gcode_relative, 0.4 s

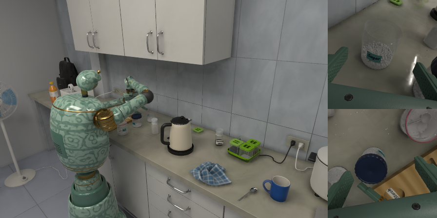R 468 10 194, -1 0 -100, -91 42 1, 100. L 639 81 85, 31 -87 -38, -94 -34 0, 106. Base. Camera -542 -1291 818, 68 64 -37, 68 -74 -3

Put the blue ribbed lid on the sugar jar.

T2 G91 G1 X1.1 Y0.1 Z-3.1
